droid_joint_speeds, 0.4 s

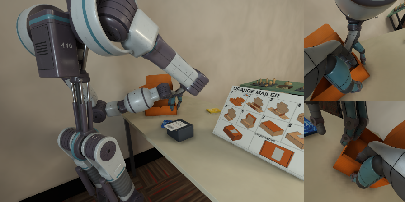R joints 55 21 -52 56 86 -87 -96, 700 -111 34, 0 1 -100, -45 89 1, 4, tips 22 48 151, 30 71 153, 5 73 152. L joints 27 3 -59 100 -38 -90 70, 583 -136 98, 38 11 -92, -88 -26 -39, 56, tips 22 -20 154, 30 -96 155, 6 -96 154. Torso joints 571. Base. Camera -433 -581 481, 82 50 -29, 50 -86 -9

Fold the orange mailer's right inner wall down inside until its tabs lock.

[0.00, 0.00, 0.00, 0.00, 0.00, 0.00, 0.00, 1.00, 0.000, 0.000, 0.000, 0.000, 0.000, 0.000, 0.000, 0.000, 0.000, 0.01, -0.01, 0.00, -0.02, 0.00, 0.01, 0.00, 0.54, 0.000, 0.000, 0.000, 0.000, 0.000, 0.000, 0.000, 0.000, 0.000, 0.000, 0.000, 0.000, 0.000]
